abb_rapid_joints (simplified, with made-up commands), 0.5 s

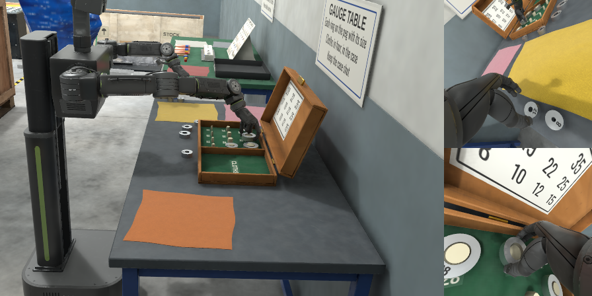R joints 93 -3 -113 37 -107 71 -97, 710 -56 33, 0 0 -100, 82 -58 0, 48, tips 13 9 105, 20 70 105, 5 70 105, -8 36 47, -19 35 43. L joints 110 100 -108 103 108 -62 -36, 417 464 66, 0 0 -100, -82 57 0, 50, tips 13 -8 105, 20 -71 105, 5 -70 105, -8 -34 56, -18 -33 50. Torso joints 648. Base. Camera 471 -1783 703, 7 92 -39, 100 -5 7
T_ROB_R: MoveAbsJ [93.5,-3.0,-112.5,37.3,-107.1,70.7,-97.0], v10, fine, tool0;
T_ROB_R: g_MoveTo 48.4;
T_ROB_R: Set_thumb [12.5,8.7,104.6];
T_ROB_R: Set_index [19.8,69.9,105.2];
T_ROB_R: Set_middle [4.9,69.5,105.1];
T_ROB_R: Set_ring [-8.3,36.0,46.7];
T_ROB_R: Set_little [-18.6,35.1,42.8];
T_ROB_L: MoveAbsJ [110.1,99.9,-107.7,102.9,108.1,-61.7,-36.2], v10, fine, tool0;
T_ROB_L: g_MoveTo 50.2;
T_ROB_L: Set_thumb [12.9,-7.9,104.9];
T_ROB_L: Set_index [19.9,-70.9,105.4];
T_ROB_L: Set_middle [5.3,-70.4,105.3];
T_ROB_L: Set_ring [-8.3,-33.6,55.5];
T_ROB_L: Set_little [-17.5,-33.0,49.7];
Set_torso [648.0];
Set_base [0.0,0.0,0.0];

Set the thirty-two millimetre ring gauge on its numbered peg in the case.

T_ROB_R: MoveAbsJ [91.2,-3.0,-108.5,36.2,-111.5,71.3,-97.6], v40, fine, tool0;
T_ROB_R: g_MoveTo 33.6;
T_ROB_R: Set_thumb [14.3,34.0,100.4];
T_ROB_R: Set_index [19.1,57.2,103.2];
T_ROB_R: Set_middle [5.0,57.5,102.4];
T_ROB_R: Set_ring [-8.4,35.8,46.9];
T_ROB_R: Set_little [-18.3,35.1,42.8];
T_ROB_L: MoveAbsJ [108.9,99.8,-106.8,102.9,108.3,-61.4,-36.3], v10, fine, tool0;
T_ROB_L: g_MoveTo 50.4;
T_ROB_L: Set_thumb [13.0,-7.6,104.9];
T_ROB_L: Set_index [19.9,-71.2,105.4];
T_ROB_L: Set_middle [5.3,-70.6,105.3];
T_ROB_L: Set_ring [-8.3,-33.6,55.6];
T_ROB_L: Set_little [-18.0,-33.1,49.1];
Set_base [-0.1,0.0,0.0];
